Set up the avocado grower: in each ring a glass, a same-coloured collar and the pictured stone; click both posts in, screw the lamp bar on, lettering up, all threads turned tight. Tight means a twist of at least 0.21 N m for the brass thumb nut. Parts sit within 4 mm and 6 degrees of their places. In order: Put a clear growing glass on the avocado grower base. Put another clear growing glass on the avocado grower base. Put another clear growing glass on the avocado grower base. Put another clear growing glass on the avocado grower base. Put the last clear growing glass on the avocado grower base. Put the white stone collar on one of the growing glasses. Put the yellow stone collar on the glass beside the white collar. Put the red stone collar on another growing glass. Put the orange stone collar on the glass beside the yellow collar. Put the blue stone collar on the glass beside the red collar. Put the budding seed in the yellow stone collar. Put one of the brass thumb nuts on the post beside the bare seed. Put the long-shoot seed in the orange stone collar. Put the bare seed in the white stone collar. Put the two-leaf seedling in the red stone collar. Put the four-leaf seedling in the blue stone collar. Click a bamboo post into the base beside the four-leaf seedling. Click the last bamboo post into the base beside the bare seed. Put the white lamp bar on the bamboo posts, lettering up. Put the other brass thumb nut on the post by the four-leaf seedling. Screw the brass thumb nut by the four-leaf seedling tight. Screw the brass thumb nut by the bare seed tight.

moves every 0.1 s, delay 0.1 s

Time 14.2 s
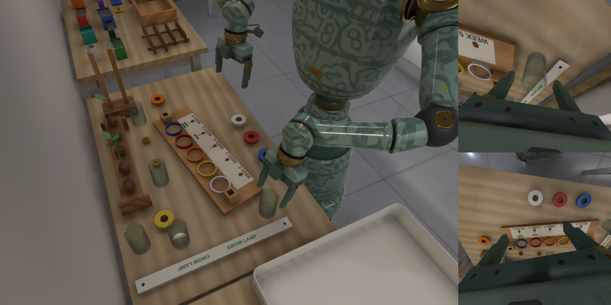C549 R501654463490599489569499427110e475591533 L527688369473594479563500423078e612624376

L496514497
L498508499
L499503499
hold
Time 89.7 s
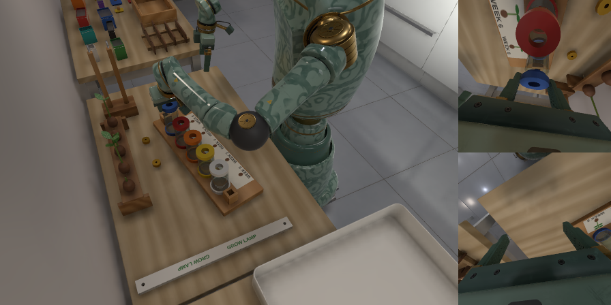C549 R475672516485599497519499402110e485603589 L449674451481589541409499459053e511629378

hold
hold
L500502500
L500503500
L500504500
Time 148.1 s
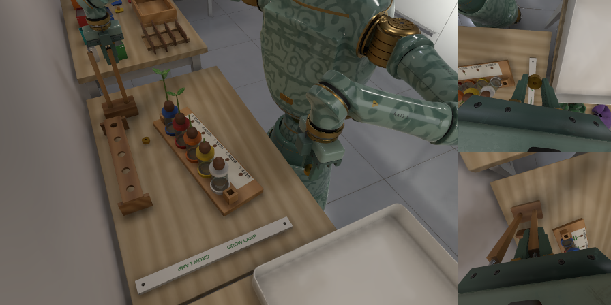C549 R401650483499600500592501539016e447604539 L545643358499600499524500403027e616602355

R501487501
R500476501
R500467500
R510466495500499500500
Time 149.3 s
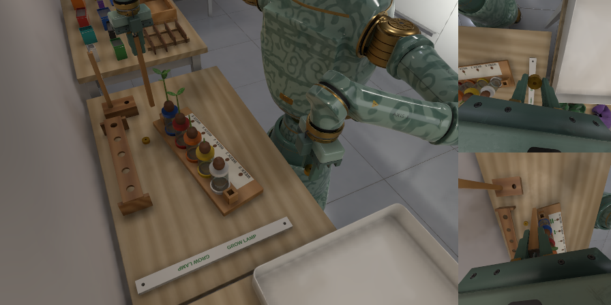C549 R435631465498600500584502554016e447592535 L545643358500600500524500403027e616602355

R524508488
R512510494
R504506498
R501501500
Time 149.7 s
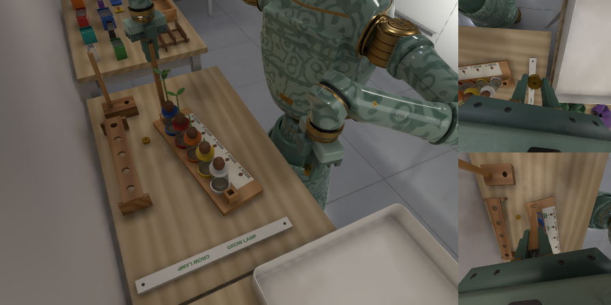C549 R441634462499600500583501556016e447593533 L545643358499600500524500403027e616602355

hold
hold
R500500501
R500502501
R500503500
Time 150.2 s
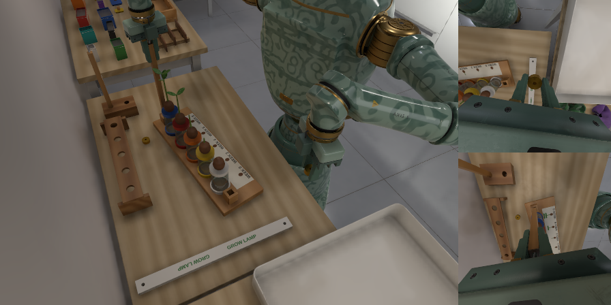C549 R441634462499600500583501556016e447593533 L545643358499600500524500403027e616602355

R500504500
R500504500
R501504501
R501504501
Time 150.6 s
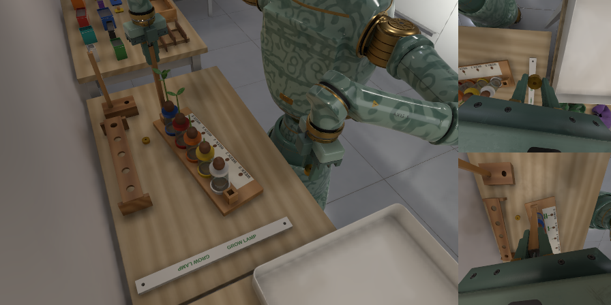C549 R441636462499600500583501556016e447594533 L545643358499600500524500403027e616602355

R501504500
R500504500500499500500
R500503500
R500502501
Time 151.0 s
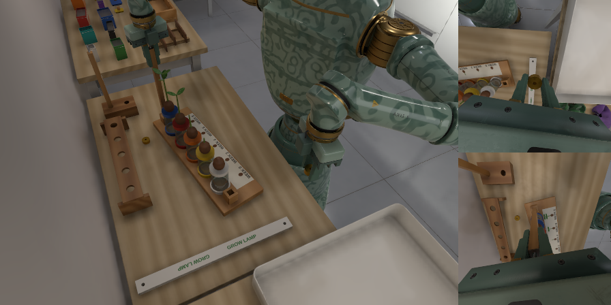C549 R441638462499600500582501557016e447595533 L545643358499600500524500403027e616602355

hold
hold
hold
R501504500
R501509501
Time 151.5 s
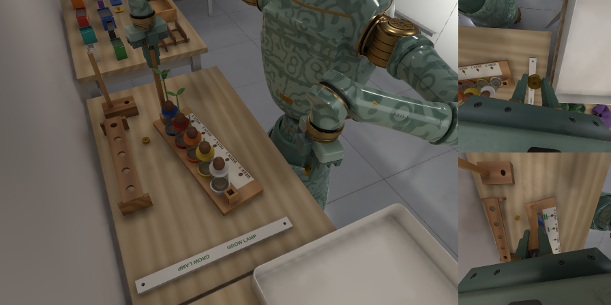C549 R441639462499600500582501557016e447596533 L545643358499600499524500403027e616602355

R500512501
R500512501
R500512500
R500509500
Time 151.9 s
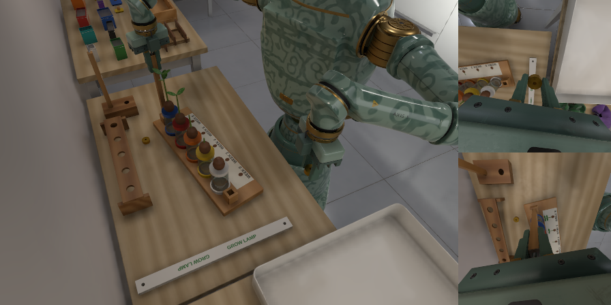C549 R441645462499600500583501556016e446598534 L545643358499600500524500403027e616602355

R501508500
R501506501
R500509501
R499511501
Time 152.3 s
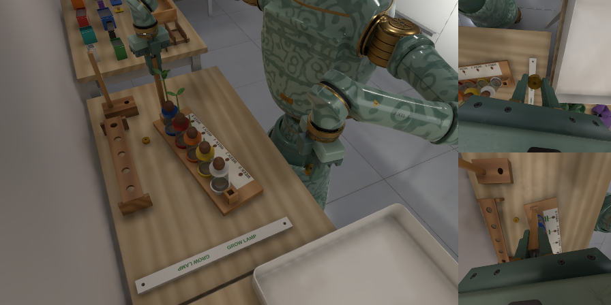C549 R441646462499600500582501557016e446599534 L545643358499600499524500403027e616602355

hold
R500510501
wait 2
R500504501
R500500501500500500515
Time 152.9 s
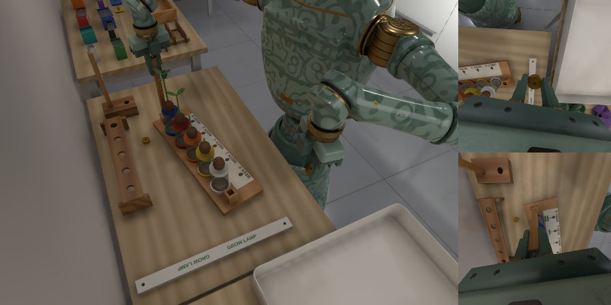C549 R441646462499600499582501557016e446599534 L545643358499600499524500403027e616602355

R500499501
hold
hold
R501497500
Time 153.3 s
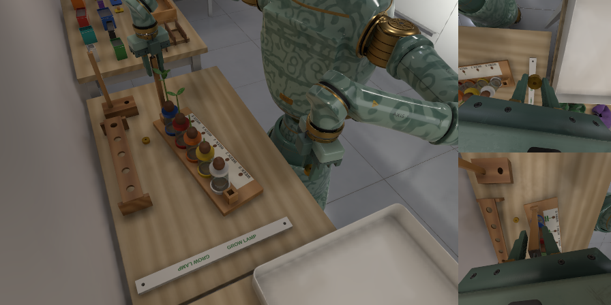C549 R441646462499600499582501557031e446599534 L545643358499600499524500403027e616602355

R500489500
R500480500
R500470501
R501463501
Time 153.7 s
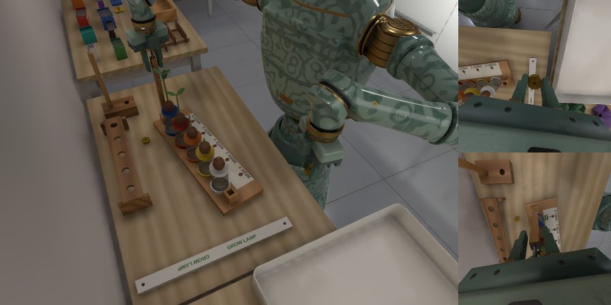C549 R441638462499600499582501557031e447595534 L545643358499600499524500403027e616602355

R501459500
R498461502
R488470514
R476482527
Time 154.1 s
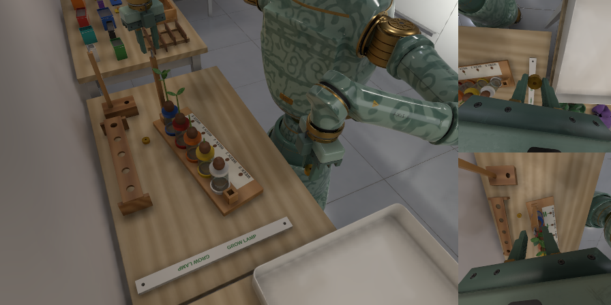C549 R439623464499600499582501557031e448587534 L545643358499600500524500403027e616602355

R467494538
R464502542
R463506542
R465507540
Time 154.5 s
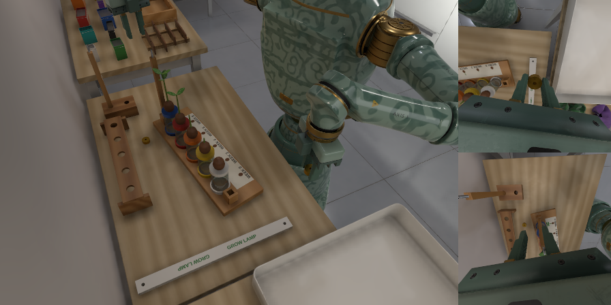C549 R425622480499600499582501557031e450590545 L545643358499600500524500403027e616602355

R473505531
R482503521
R492501510
hold
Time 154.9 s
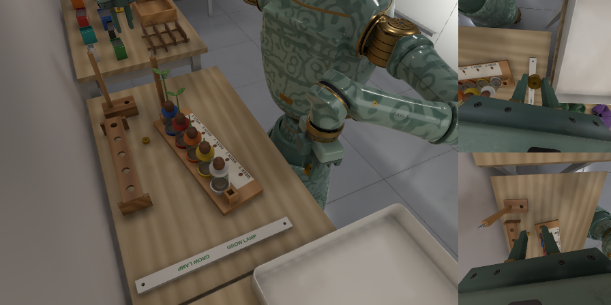C549 R416624490499600499582501557031e451593550 L545643358499600499524500403027e616602355

R500500501
hold
hold
B502502503
B506507507
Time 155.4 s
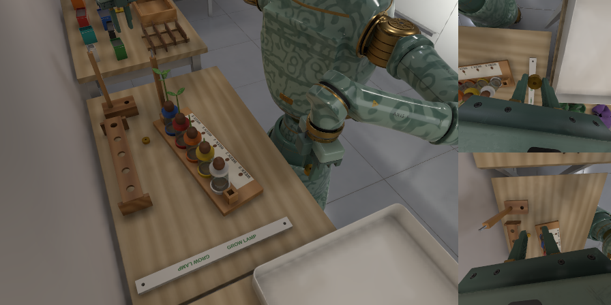C549 R416624490499600499582501557031e451593549 L545642358499600499524499403027e616602354

B510512512
B513517517
B516521522
B520525525
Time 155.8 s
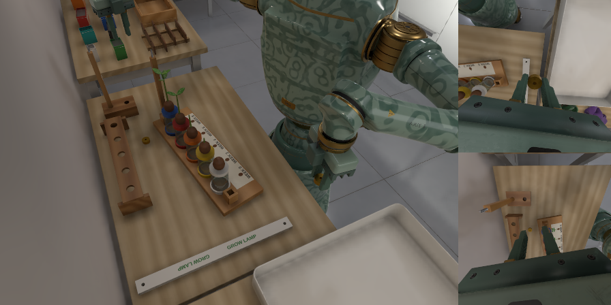C549 R417624474499600499580501561031e449593535 L552643348500600499529500404027e623602348

B522528528
B523531530
B524532532
B525532533
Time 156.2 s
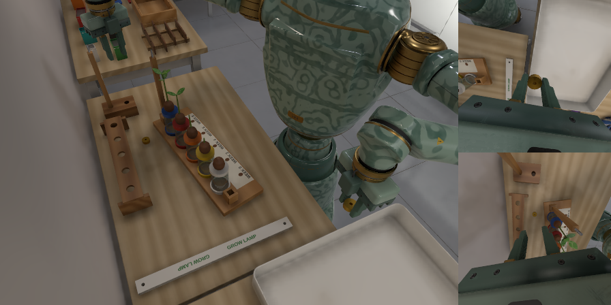C549 R421624440499600499573501568031e447593508 L568643329499600499538500408027e637602337

B525532533
B524531531
B523529529
B520526526
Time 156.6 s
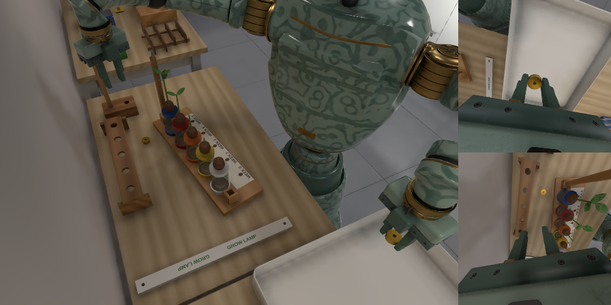C549 R426624413499600499568501574031e447593479 L582643314500600499545500411027e652602326

B517522522
B514518518
B511514514
B507509509
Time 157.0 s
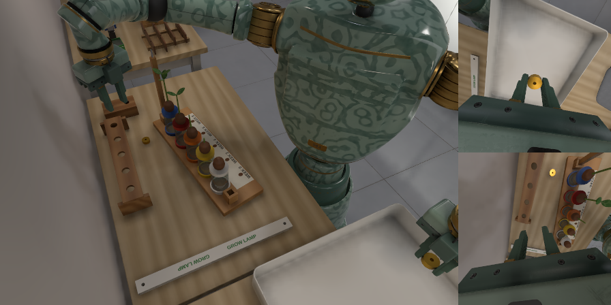C549 R432624395499600499563501577031e449593462 L592643304500600499550500414027e661602320

hold
hold
hold
R496499508500501500500
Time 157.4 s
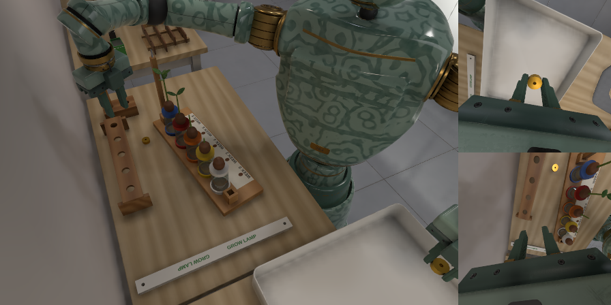C549 R432624393499600499563501578031e449593460 L593642303500600499551500414027e663602320

R492499516500503500500
R485499530500505500500
R479499541500506500500
R476499546500507500500
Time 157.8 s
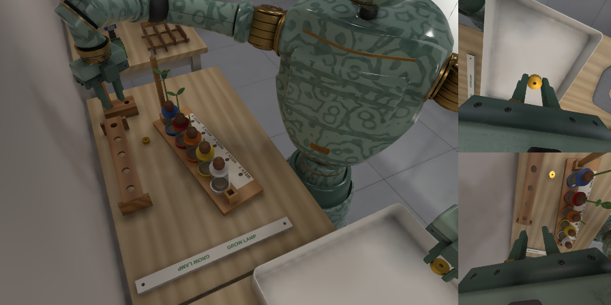C549 R426624404499600499568501574031e450595468 L594643303500600499551500414027e663602320

R475499548500508500500
R475499548500508500500
R474498548500508500500
R474499549501508500500
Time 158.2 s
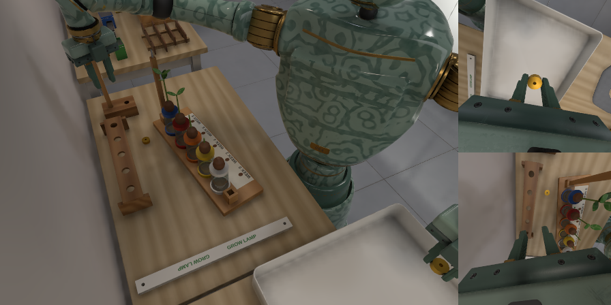C549 R416624424500600499576501565031e452598480 L594643303500600499551500414027e663602320

R475499548501508500500
R475499548501508501500
R474498548500508501500
R474498549500508500500
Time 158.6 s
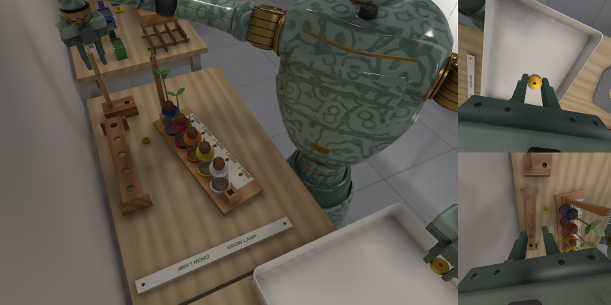C549 R405623444500600499583501556031e455601487 L594643303500600499551500414027e663602320

R474499549501508500500
R474499548501508501500
R475498548501508501500
R475498547501507501500
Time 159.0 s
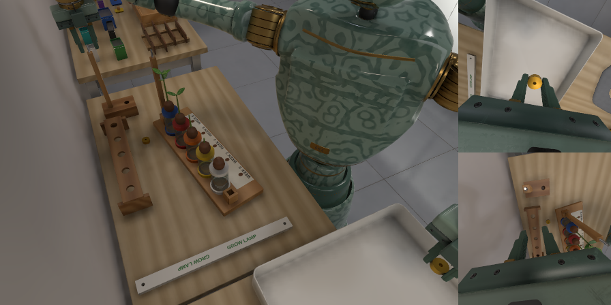C549 R395623465500600499589500546031e455600488 L594643303500600499551500414027e663602320

R477500542501507501514
R484506529501505501500
R491510516
R496507506
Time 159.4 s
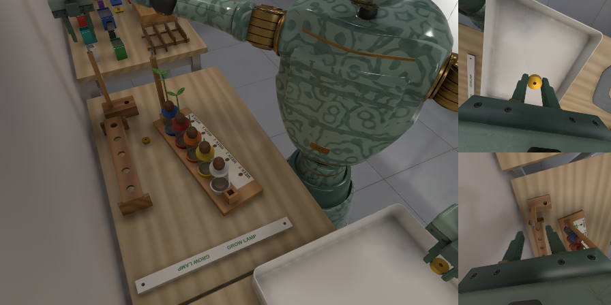C549 R388626478500600499592500540045e454599485 L594643303500600499551500414027e663602320

hold
hold
hold
R500500500
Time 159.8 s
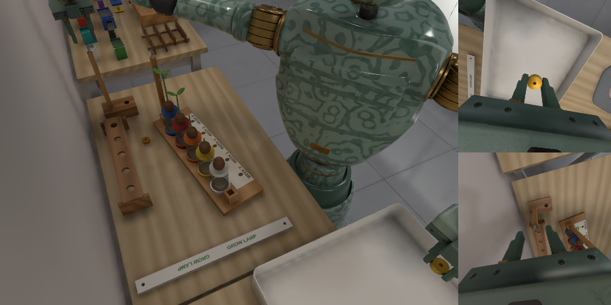C549 R387626478499600500592501540045e454599485 L594643303500600499551500414027e663602320

hold
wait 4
R501500499
hold
hold
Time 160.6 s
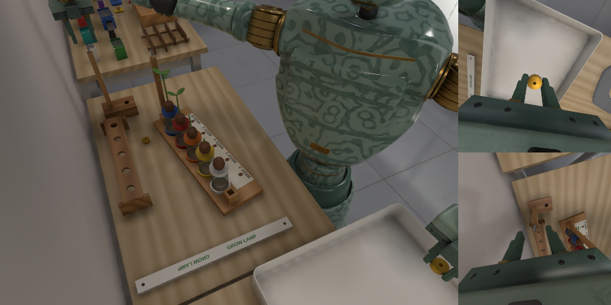C549 R388627478499600500592501540045e454599485 L594643303500600499551500414027e663602320

hold
R501506499
R501514499
R500524499
R500530499
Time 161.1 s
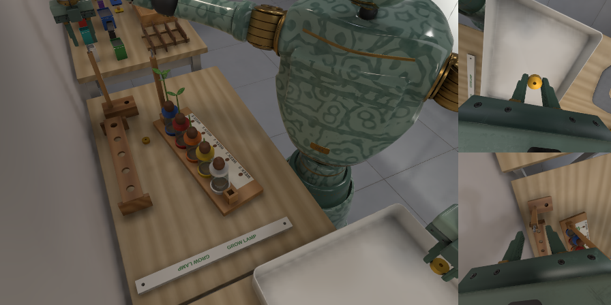C549 R388631477499600500592501540045e455601488 L594643303500600499551500414027e663602320

R501533500
R501532500499501500500
R500528500
R500523500
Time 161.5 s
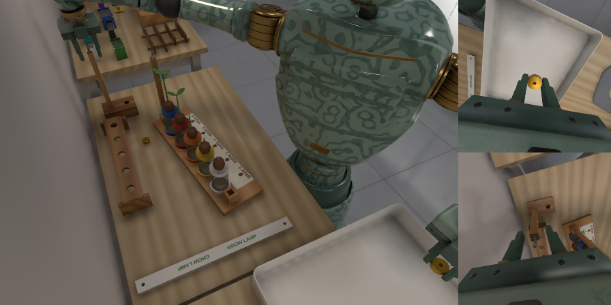C549 R388644477500600500592500539045e457604492 L594643303500600499551500414027e663602320

R501515500
R501508501
R500503501
hold
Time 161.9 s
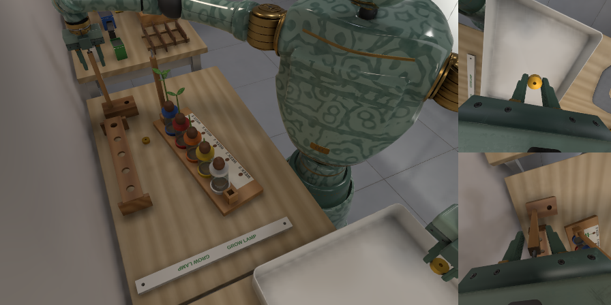C549 R388650477499600500592501539045e458605493 L594643303500600499551500414027e663602320

hold
R501499500500500500460
R501499500500500500460
R500500500500500500467
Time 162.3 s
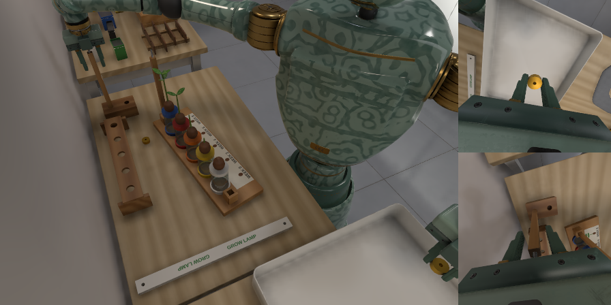C549 R388650477500600500592501539018e458605493 L594643303500600499551500414027e663602320

R500500501
R500498501
R500490501
R500480500
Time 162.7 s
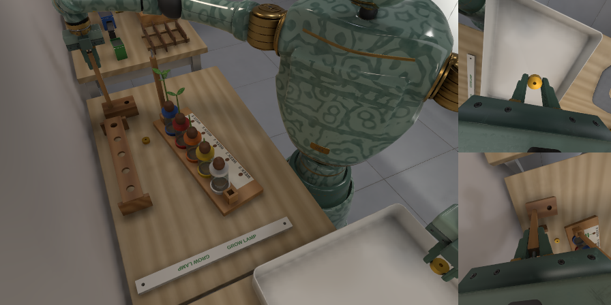C549 R388650477500600500592501539016e458605493 L594643303500600499551500414027e663602320

R501470499
R504465496500498500500
R513469483500493500500
R524477469500488500500
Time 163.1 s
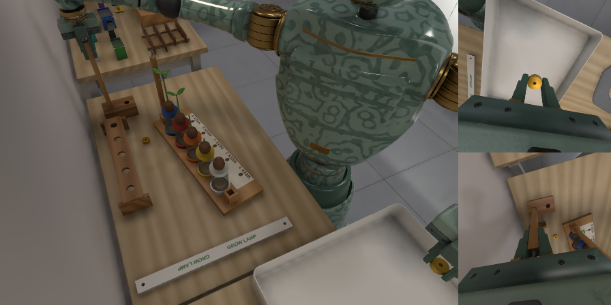C549 R389637476499600499591501541016e457603491 L594643303500600499551500414027e663602320

R531485459500485499500
R534490456500484499500
R535492455500483499500
R535492454499483499500
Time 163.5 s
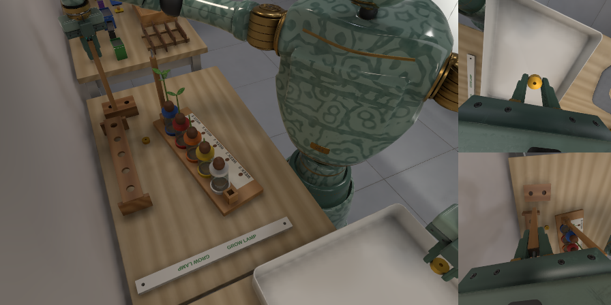C549 R401631459499600500580501559016e459604494 L594643303500600499551500414027e663602320

R535492454499483499500
R535492454500483499500
R536493454500483499500
R536493454500482499500
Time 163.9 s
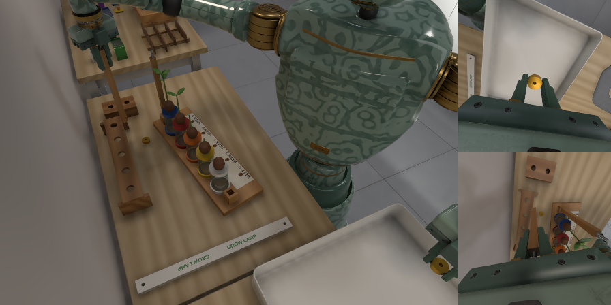C549 R415628440499600500564501577016e457603490 L594643303500600499551500414027e663602320

R535492454500482499500e491493480 Le500500499
R535492454500483499500e491491476
R535491455499483499500e491490473
R536493455499483499500e491489472 Le501500500
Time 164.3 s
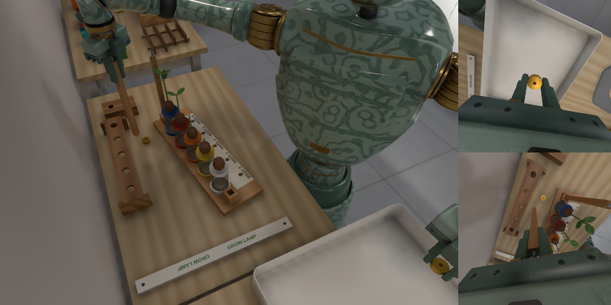C549 R429624421499600500543501590016e453600481 L594643303500600499551500414027e663602320

R535492454499483499500e493485469
R535492455500483500500e495481466
R535492455500483500500e496481465
R535492455500483500500e497484460
